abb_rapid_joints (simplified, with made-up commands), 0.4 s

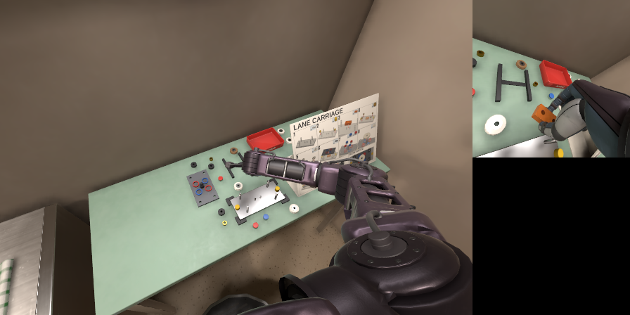R joints 35 47 -62 89 15 -71 92, 501 -295 106, 0 0 -100, 75 -67 1, 9, tips 13 24 104, 13 53 105, 6 37 54, -8 34 49, -18 34 44. Torso joints 862. Base. Camera 119 -36 757, 56 -27 -78, -44 -90 0
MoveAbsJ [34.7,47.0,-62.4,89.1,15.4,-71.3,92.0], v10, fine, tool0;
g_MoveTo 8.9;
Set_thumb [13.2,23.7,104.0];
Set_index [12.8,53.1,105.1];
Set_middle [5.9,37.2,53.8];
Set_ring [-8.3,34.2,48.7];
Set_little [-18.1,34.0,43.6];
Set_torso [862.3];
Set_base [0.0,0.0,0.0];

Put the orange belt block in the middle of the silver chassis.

MoveAbsJ [31.2,55.9,-66.3,99.3,14.0,-60.1,85.1], v150, fine, tool0;
g_MoveTo 0.0;
Set_thumb [14.7,36.5,100.1];
Set_index [14.8,39.9,101.0];
Set_middle [5.9,38.2,52.1];
Set_ring [-8.3,34.7,47.3];
Set_little [-17.9,34.1,43.3];
Set_base [0.0,-0.1,0.0];
